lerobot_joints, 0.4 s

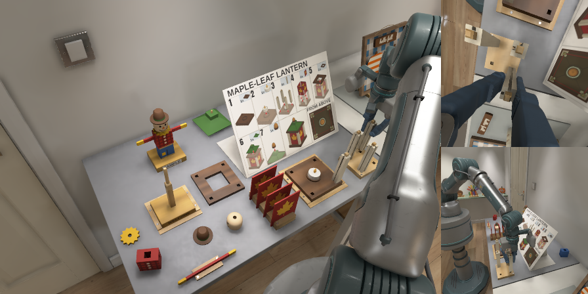R joints 62 58 71 0 51 35, 358 -605 119, 0 -1 -100, 99 -11 0, 19. Torso joints 262. Base. Camera 39 240 852, 54 -41 -73, -61 -79 -1
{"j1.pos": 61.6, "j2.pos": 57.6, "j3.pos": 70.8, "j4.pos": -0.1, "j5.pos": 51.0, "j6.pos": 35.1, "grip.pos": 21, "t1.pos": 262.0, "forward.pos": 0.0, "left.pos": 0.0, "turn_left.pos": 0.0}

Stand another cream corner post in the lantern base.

{"j1.pos": 61.5, "j2.pos": 48.7, "j3.pos": 70.5, "j4.pos": 0.1, "j5.pos": 60.4, "j6.pos": 32.1, "grip.pos": 11, "t1.pos": 262.1, "forward.pos": 0.1, "left.pos": 0.2, "turn_left.pos": 0.0}
